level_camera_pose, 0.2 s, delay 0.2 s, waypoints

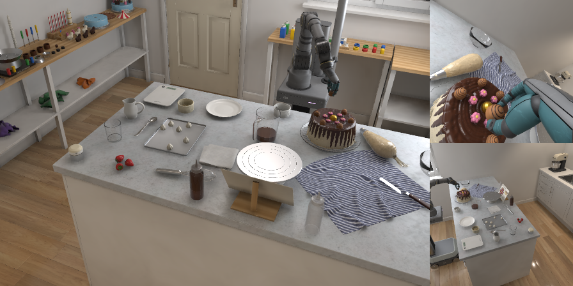R 575 936 1797, 1 100 -2, 35 -3 -94, 13, tips 13 21 104, 13 57 105, 5 37 54. Base. Camera 1162, 1 57 82, 100 -1 0
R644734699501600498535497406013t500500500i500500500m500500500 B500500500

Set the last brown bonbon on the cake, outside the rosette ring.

R644746702506600494571492430000t501506499i501493499m500499500 B500501500
